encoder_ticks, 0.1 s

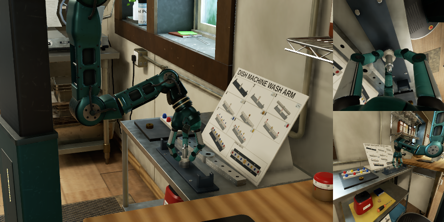R joints 6 -8 118 -33 -86 -127, 352 -91 45, -1 0 -100, -44 90 0, 30, tips 0 -22 152, 21 12 152, -20 12 152. Torso joints 778. Base. Camera -443 -1240 621, 51 81 -29, 85 -53 1
2118,1954,3391,1670,1064,598,30,0,-22,152,21,12,152,-20,12,152,778,0,0,2048

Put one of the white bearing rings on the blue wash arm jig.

2117,1964,3424,1670,1027,575,33,0,-23,152,23,13,152,-22,13,152,778,0,0,2048
